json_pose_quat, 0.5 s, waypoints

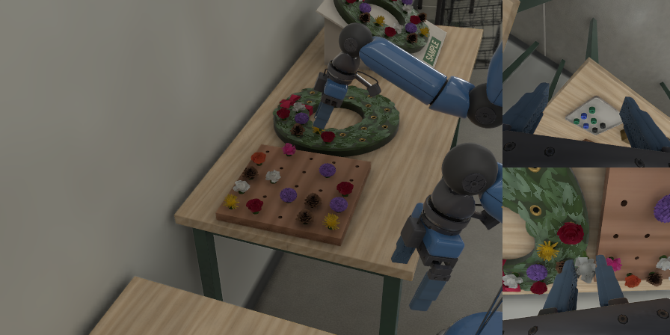R 499 -445 849, 34 -9 -94, 25 97 0, 27. L 454 137 887, 30 0 -95, 0 100 0, 94. Base. Camera 716 800 1618, -2 -81 -58, -99 8 -7
{"right": {"position": [0.499, -0.445, 0.849], "rotation": [0.177, 0.124, 0.976, -0.021], "gripper": 0.027}, "left": {"position": [0.454, 0.137, 0.887], "rotation": [0.151, 0.000, 0.989, -0.001], "gripper": 0.094}, "base": [0.000, 0.000, 0.000]}

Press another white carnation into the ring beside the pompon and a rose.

{"right": {"position": [0.436, -0.488, 0.835], "rotation": [0.173, 0.068, 0.983, -0.011], "gripper": 0.025}, "left": {"position": [0.454, 0.137, 0.888]}}
